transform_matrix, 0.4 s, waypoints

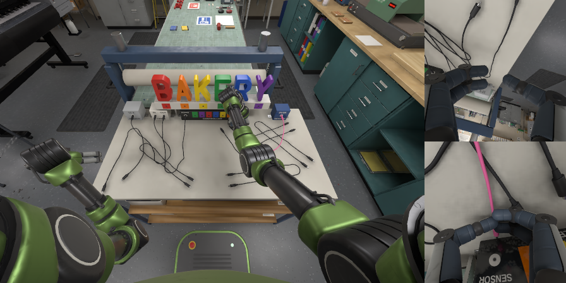R 709 -144 4, 6 1 -100, 11 99 1, 0, tips 0 -5 125, 12 5 127, -12 4 127. L 424 488 132, 48 -12 -87, -10 98 -19, 21, tips 0 20 130, 12 -18 131, -12 -18 131. Base. Head 0 55. Camera 105 2 717, 57 0 -82, 0 -100 0
right matrix: -0.992 0.109 0.065 0.709 0.110 0.994 0.006 -0.144 -0.064 0.013 -0.998 0.004; gripper: 0.000; thumb: 0.000 -0.005 0.125; index: 0.012 0.005 0.127; middle: -0.012 0.004 0.127
left matrix: -0.869 -0.102 0.485 0.424 -0.180 0.977 -0.117 0.488 -0.461 -0.189 -0.867 0.132; gripper: 0.021; thumb: 0.000 0.020 0.130; index: 0.012 -0.018 0.131; middle: -0.012 -0.018 0.131
base: 0.000 0.000 0.000
head: -0.001 0.960

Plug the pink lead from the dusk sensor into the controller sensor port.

right matrix: -0.993 0.095 0.066 0.702 0.095 0.995 0.000 -0.144 -0.066 0.006 -0.998 -0.001; thumb: 0.000 -0.002 0.125; index: 0.012 0.003 0.128; middle: -0.012 0.002 0.128
left matrix: -0.867 -0.102 0.487 0.424 -0.182 0.976 -0.119 0.488 -0.463 -0.191 -0.865 0.132; gripper: 0.020; middle: -0.012 -0.019 0.131
